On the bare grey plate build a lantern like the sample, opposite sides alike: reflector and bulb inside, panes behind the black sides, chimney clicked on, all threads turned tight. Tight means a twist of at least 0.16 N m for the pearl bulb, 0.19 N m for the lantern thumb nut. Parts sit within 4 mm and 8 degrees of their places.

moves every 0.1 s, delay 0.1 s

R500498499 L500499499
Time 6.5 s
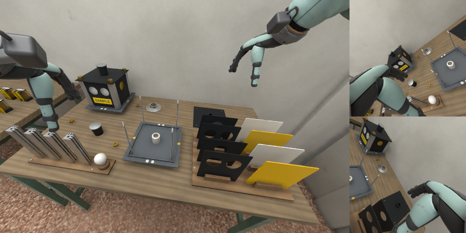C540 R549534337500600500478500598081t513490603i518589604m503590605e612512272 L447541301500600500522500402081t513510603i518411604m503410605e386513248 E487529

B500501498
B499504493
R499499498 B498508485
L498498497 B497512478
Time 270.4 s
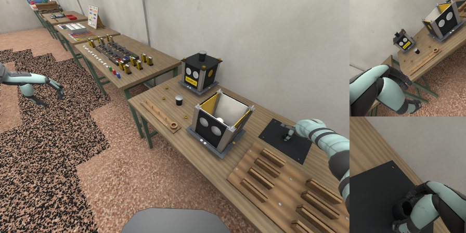C548 R662655351500600500575500566049t512509604i517570605m504571605e611580277 L397569333500600500440500420034t513484604i518437606m503438605e369526243 E502542

Rt500505500i500495500m500495500
Rt500504500i500495500m500495500
Rt500504500i500495500m500495500
Rt500504500i500495500m500495500
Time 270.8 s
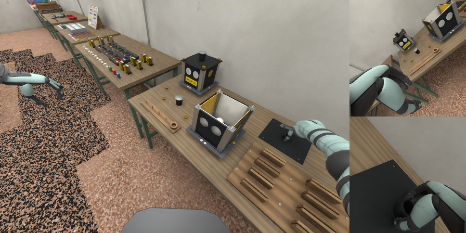C547 R662656351500600500575500566037t513514604i517564605m504564605e610581278 L397569333500600500440500420034t513484604i518437606m503438605e369526243 E502542

Rt500499500i500495500m500495500
Ri500501500m500495500
R500498499t500504500i500498500m500499500
Rt501514498i500493499m500498499
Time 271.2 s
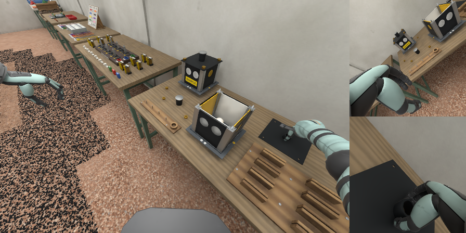C548 R663656351500600500575500566035t512513604i517562605m504560606e610581278 L397569333500600500440500420034t513484604i518437606m503438605e369526243 E502542

Rt502523495i500487497m500496498
Rt501518496i500490497
Rt501518496i500488497m500493498
R499496499
R499485499t502518496
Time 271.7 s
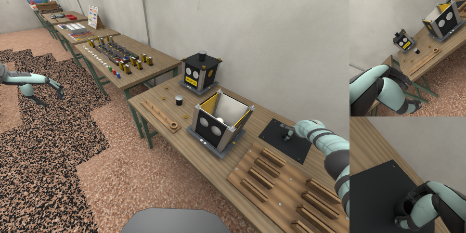C548 R663656351500600500575500566031t512517604i518561605m504560605e610581278 L397569333500600500440500420034t513484604i518437606m503438605e369526243 E502542

R498471499t502520495i499487497
R494456498t502522494i499486496m500492497e528463483
R490446498t502524493i499485496
R488442498
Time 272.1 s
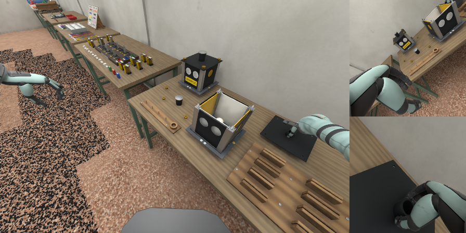C548 R661646351501600500575500566031t512517604i518560605m503560605e618571272 L397569332500600500440500420034t513484604i518437606m503438605e369526243 E502542

R487443500
R487444501
R487444501
R488444501500500501500
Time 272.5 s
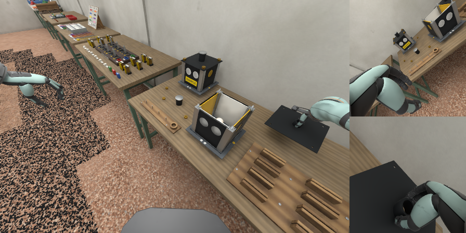C547 R657623351501600500575499566030t513517604i518560605m503560605e625556266 L397570333500600500440500420034t513484604i518437606m503438605e369526243 E502542

R487444500
R482446500
R475451501
R465461502e498483503
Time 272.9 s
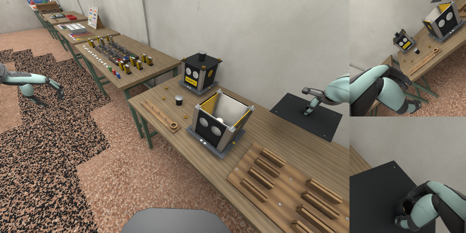C548 R652603352500600500575500566030t513517604i518560605m503560605e627546262 L397569333500600500440500420034t513484604i518437606m503438605e369526243 E502542

R460473503
R465484503
R475492502
R487496500
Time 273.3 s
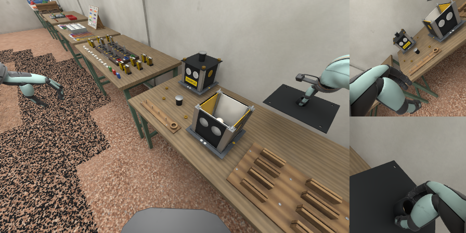C547 R636590353500600500575500566030t513517604i518560605m503560605e626541263 L397570333500600500440500420034t513484604i518437606m503438605e369527243 E502542

hold
R499497498
hold
R498497499
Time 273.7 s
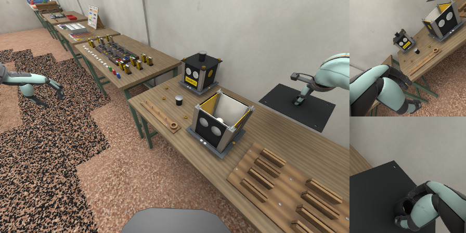C548 R632590353500600500575500566030t513517604i518560605m503560605e626541263 L397570333500600500440500420034t513484604i518437606m503438605e369526243 E502542

R493497500
R486497500
R474497500
R463497501500499500500
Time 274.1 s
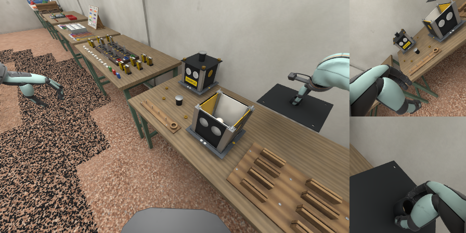C548 R629590354500600500575500566030t513517604i518560605m503560605e626541264 L397570333500600500440500420034t513484604i518437606m503438605e369526243 E502542

R455497502
R450497503500499501500
R448497503501499501500
R449497503
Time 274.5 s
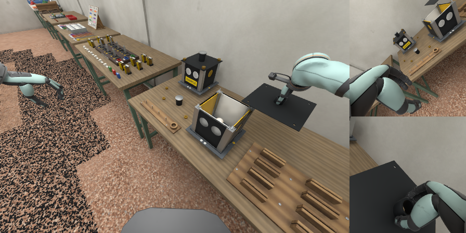C547 R611590355500600500574500567030t513517604i518560605m503560605e623541270 L397570333500600500440500420034t513484604i518437606m503438605e369526243 E502542

R449497503500499501500e482498525
R449498502500498501500
R448497502
R449497502
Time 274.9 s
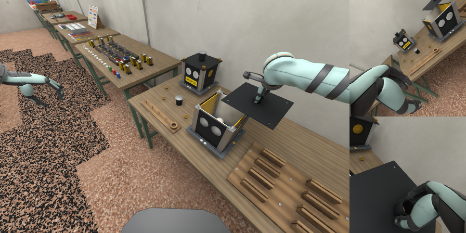C548 R588590357499600501573500568030t513517604i518560605m503560605e616541279 L397570332500600500440500420034t513484604i518437606m503438605e369526243 E502542

R452498502500499500500
R455499502500498501500
R464501501
R475504500
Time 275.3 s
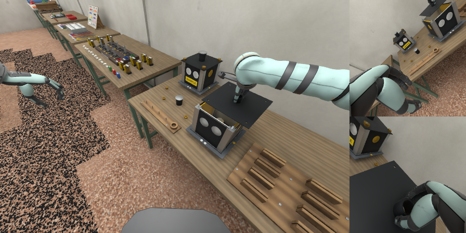C548 R567590359499600501572500569030t513517604i518560605m503560605e605541290 L397570332500600500440500420034t513484604i518437606m503438605e369526243 E502542

R486505500
R494505499
hold
hold
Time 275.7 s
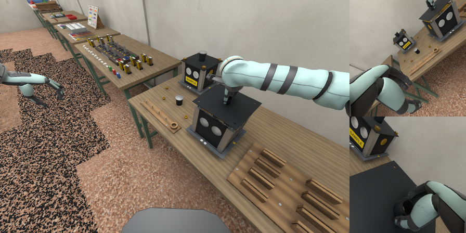C548 R559593359498600501572501570030t513517604i518560605m503560605e601542294 L397570332500600500440500420034t513484604i518437606m503438605e370526243 E502542

hold
hold
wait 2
R502497498
hold
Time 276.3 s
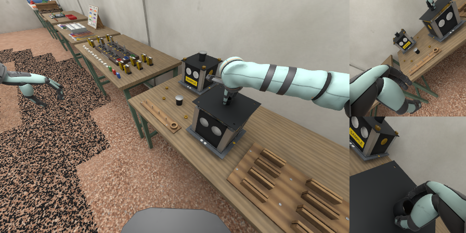C548 R559594359498600501572501570030t513517604i518560605m503560605e601542294 L397570332500600500440500420034t513484604i518437606m503438605e369526243 E502542

hold
hold
R501501499501500500500
R501504499
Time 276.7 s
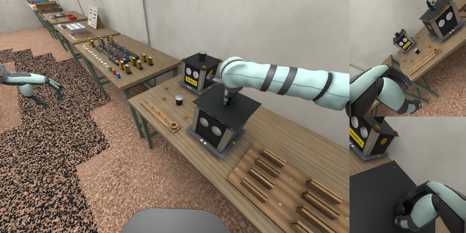C548 R560594359498600501572501570030t513517604i518560605m503560605e601542294 L397570332500600500440500420034t513484604i518437606m503438605e369526243 E502542

R501505499
R501504499
R501504498
R501503498
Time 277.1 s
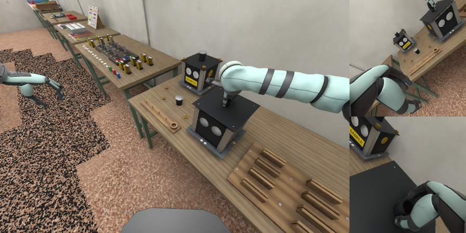C548 R560597359498600501572500570030t513517604i518560605m503560605e601544294 L397570332500600500440500420034t513484604i518437606m503438605e369526243 E502542

R501501499
hold
hold
hold
R500501498
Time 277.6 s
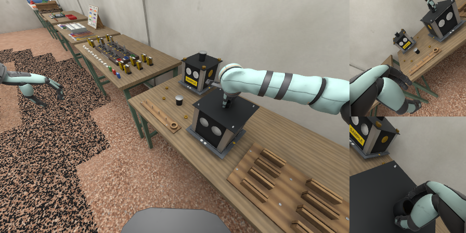C548 R560598359498600501572500570030t513517604i518560605m503560605e601545294 L397570332500600500440500420034t513484604i518437606m503438605e369526243 E502542

R500504498500499499500
R501503498
hold
hold
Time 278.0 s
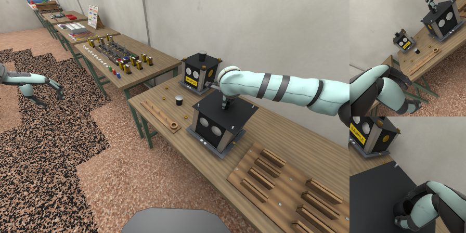C548 R560601359499600501571500570030t513517604i518560605m503560605e601546294 L397570332500600500440500420034t513484604i518437606m503438605e369526243 E502542

hold
R500499499t501512497i499492498m501496499
Rt501500500i500499500m500499500
Rt500499500i500501500m500501500
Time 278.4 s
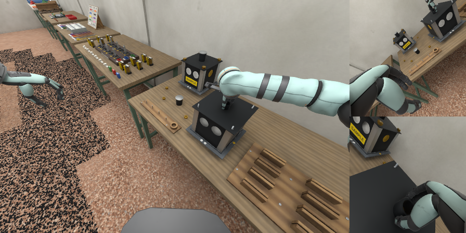C548 R560601359499600501571500570031t513517604i518561605m503560605e601546294 L397570332500600500440500420034t513484604i518437606m503438605e369526243 E502542

Rt500499500i500502500m500502500
Rt500499500i500502500m500503500
Rt500498500i500503500m500503500
R501497499t500492500i500508500m500508500
R501494499t500493500i500507500m500508500
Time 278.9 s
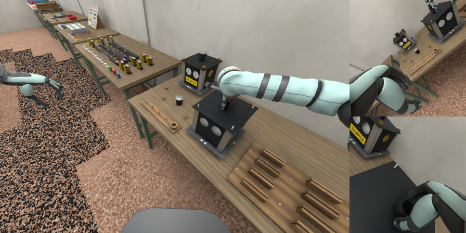C548 R560601359499600501571500570038t513513604i518564605m503563605e601546294 L397570333500600500440500420034t513484604i518437606m503438605e369526243 E502542

R501487498t500495500
R502479498t500499500
R507471495
R514467489500499500500
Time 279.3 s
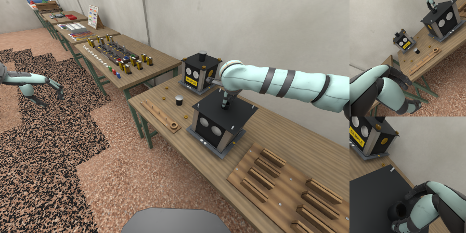C548 R560594359499600501571500570050t513508604i518570605m503571605e601544294 L397570333500600500440500420034t513484604i518437606m503438605e369526243 E502542

R525472481500498500500
R535479475500497500500
R540483472499497500500
R541484471499497500500
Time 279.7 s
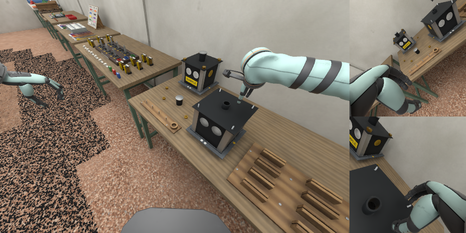C548 R572583351499600502569499573050t513508605i518570605m503571605e611537284 L397570333500600500440500420034t513484604i518437606m503438605e370526243 E502542

R540484471499497500500
R540484471499497500500
R540484472499497499500
R540483472499497499500
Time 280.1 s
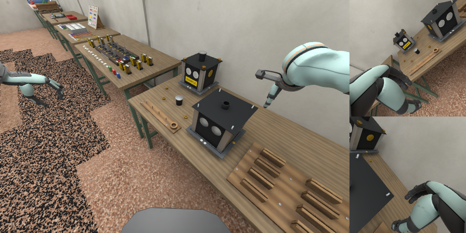C547 R589577338499600501565500576050t513508605i518570605m503571605e623533266 L397570333500600500440500420034t513484604i518437606m503438605e369526244 E502542

R538484472499497500500
R535486474500497500500
R527489480500498500500
R518492487499499500500
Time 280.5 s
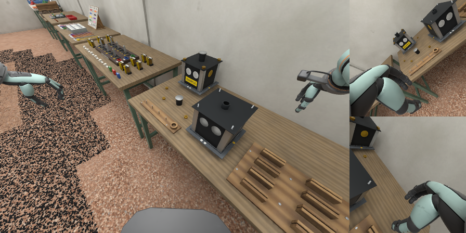C547 R605571327500600501561499579050t513508605i518570605m503571605e629529245 L397570333500600500440500420034t513484604i518437606m503438605e369527244 E502542

R509495494
hold
hold
R500499499
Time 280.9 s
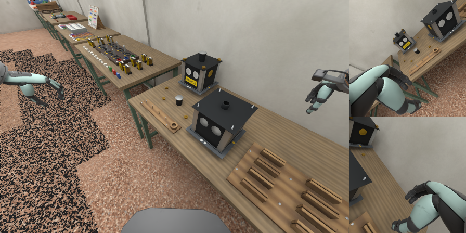C547 R608569325500600500561500579050t513508605i518570605m503571605e630527240 L397570333500600500440500420034t513484604i518437606m503438605e369527244 E502542

hold
B501504495
B504511487
B507518478
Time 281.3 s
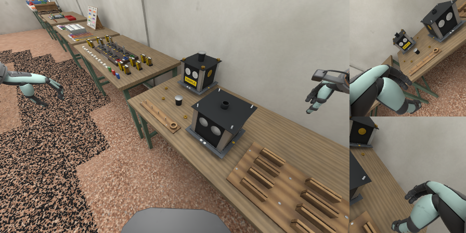C547 R608570325500600500561500579050t513508605i518570605m503571605e629527240 L397569333500600500440500420034t513484604i518437606m503438605e369527244 E502542

B509525470
B512533461
B515539453
B518544446
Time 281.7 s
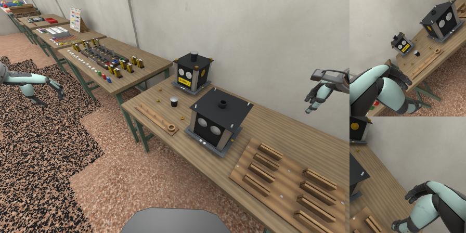C547 R608570325499600500561500579050t513508605i518570605m503571605e631527242 L396569333500600500440500420034t513484604i518437606m503438605e370527241 E502542

B520550440
B521554434
B523558429
B525561425
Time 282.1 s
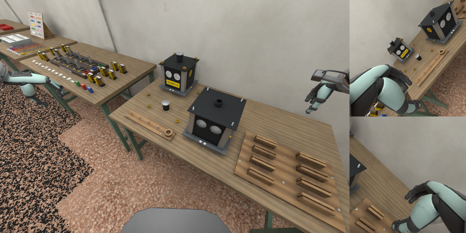C547 R608570325499600500561500579050t513508605i518570605m503571605e629527240 L397569333500600500440500420034t513484604i518437606m503438605e369527245 E502542

B527563423
B527564421
B527565420
B527565420
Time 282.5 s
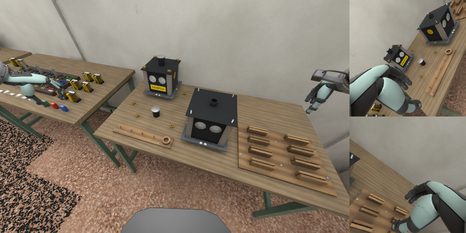C547 R608569325500600500561500579050t513508605i518570605m503571605e630527241 L397570333500600500440500420034t513484604i518437606m503438605e370527245 E502542

B527563422
B526560426
B524558429
B522555433
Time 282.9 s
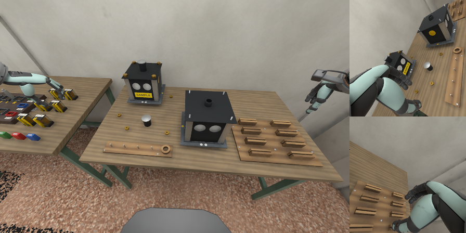C547 R608569325500600500561500579050t513508605i518570605m503571605e630527240 L397570333500600500440500420034t513484604i518437606m503438605e370527245 E502542

B520550438
B518545445
B515539452
B512533460
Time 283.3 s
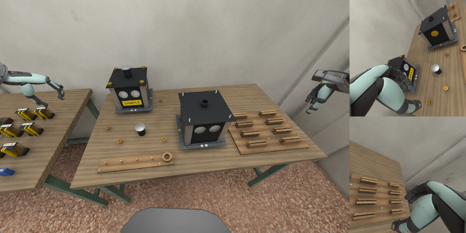C547 R609569325500600500561500579050t513508605i518570605m503571605e631527240 L397570333500600500440500420034t513484604i518437606m503438605e370527244 E502542

B510526469
B507519477
B504511486
hold
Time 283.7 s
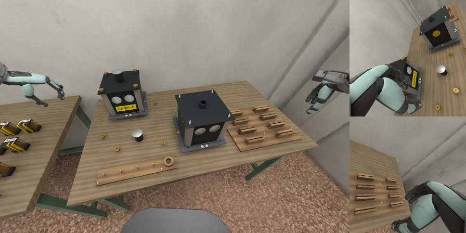C548 R609569325500600500561500579050t513508605i518570605m503571605e631527239 L397570333500600500440500420034t513484604i518437606m503438605e370526243 E502542

hold
hold
hold
hold
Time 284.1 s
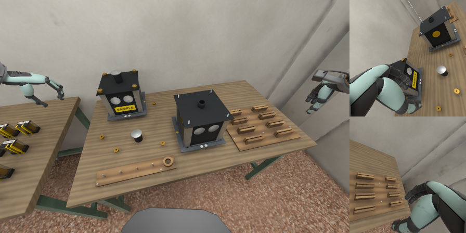C547 R608569325500600500561500579050t513508605i518570605m503571605e629527240 L397569333499600500440500420034t513484604i518437606m503438605e369527244 E502542

hold
hold
hold
hold
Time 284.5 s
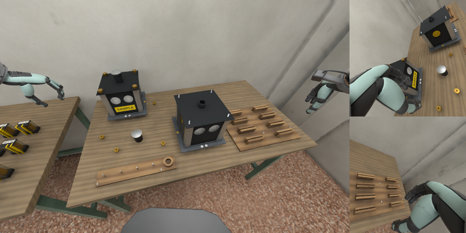C547 R608569325500600500561500579050t513508605i518570605m503571605e630527240 L397570333500600500440500420034t513484604i518437606m503438605e369527244 E502542

L500511502t500502500i500498499m500498500
L499526507500499500500
L497539511m500498500
L497547514500498500500
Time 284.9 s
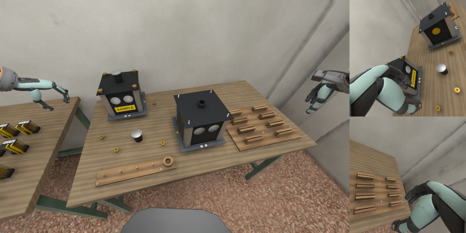C547 R608569325500600500561500579050t513508605i518570605m503571605e629527240 L396575335500600500440500420037t513485604i518436605m503436605e369528246 E502542

L497550515
L497551514501498500500
L497550513
L497550513501498500500
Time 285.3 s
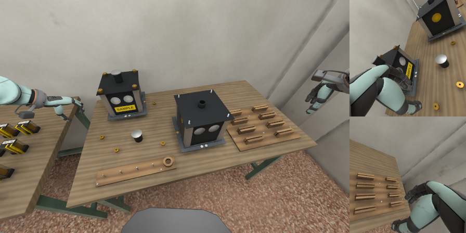C547 R608569325500600500561500579050t513508605i518570605m503571605e630527240 L395597341500600499442500418038t513486604i518435605m503436605e368537253 E502542

L498550514
L497550514501498501500
L497550514501498501500e507532521
L498551514500498500500e510533521
